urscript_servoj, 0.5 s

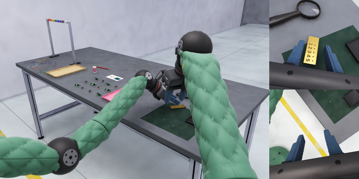R joints 69 12 -47 83 -113 98 -16, 903 83 223, 13 40 -90, 95 -31 0, 44. L joints 58 -2 24 53 16 -70 131, 1168 303 46, 69 -38 -62, -48 -88 0, 44. Torso joints 590. Camera 396 -354 550, 56 72 -41, 78 -62 -2
servoj([1.2032, 0.2122, -0.8170, 1.4434, -1.9691, 1.7051, -0.2806]) # right
rq_move(153) # right
servoj([1.0041, -0.0328, 0.4164, 0.9228, 0.2793, -1.2174, 2.2921]) # left
rq_move(153) # left
set_torso([0.590])

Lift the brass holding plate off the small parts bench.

servoj([1.2029, 0.2123, -0.8172, 1.4450, -1.9691, 1.7053, -0.2793]) # right
servoj([0.9853, -0.0292, 0.4303, 0.8992, 0.3024, -1.1903, 2.2576]) # left
